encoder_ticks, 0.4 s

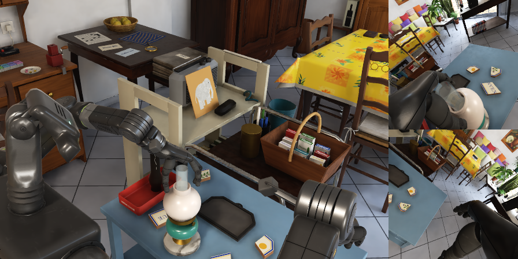R joints 53 114 -14 106 112 -77 9, 361 -482 361, 0 0 -100, 100 0 0, 96, tips 15 -12 123, 21 106 124, 4 106 125, -13 107 122, -28 104 102. L joints 104 26 -77 113 71 -74 66, 460 -43 228, -8 -19 -98, -89 45 -1, 75, tips 15 -2 125, 24 -92 126, 6 -91 125, -10 -41 61, -21 -40 55. Torso joints 179. Base. Camera -165 -614 919, 65 55 -51, 65 -76 2
2646,3350,1886,3252,3322,1175,2149,96,15,-12,123,21,106,124,4,106,125,-13,107,122,-28,104,102,3232,2349,1171,3333,2860,1205,2801,75,15,-2,125,24,-92,126,6,-91,125,-10,-41,61,-21,-40,55,179,0,0,2048

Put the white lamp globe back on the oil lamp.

2647,3350,1884,3253,3321,1176,2149,96,15,-12,123,21,106,124,4,106,125,-13,107,122,-28,104,102,3329,2328,1230,3262,2978,1144,2758,81,15,2,124,24,-95,126,6,-94,125,-10,-41,64,-21,-40,58,180,0,0,2048
